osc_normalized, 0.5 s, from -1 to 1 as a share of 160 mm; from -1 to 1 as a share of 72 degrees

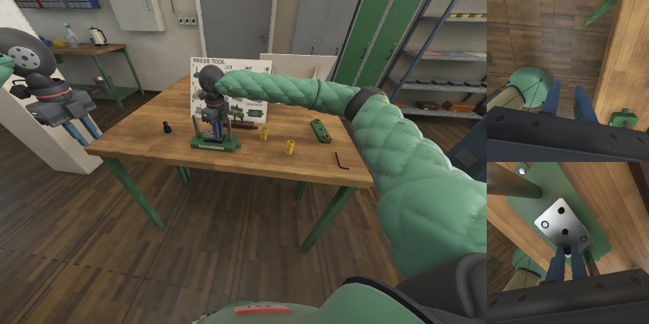R 728 -39 929, 0 0 -100, 68 -73 0, 12. L 623 340 1030, 0 0 -100, 86 -50 0, 26. Camera 143 -15 1310, 71 -16 -69, -21 -98 0

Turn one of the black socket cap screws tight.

[-0.001, 0.001, 0.001, -0.003, -0.002, -0.802, 1.00, 0.000, 0.000, 0.000, 0.000, 0.000, 0.000, 0.53]
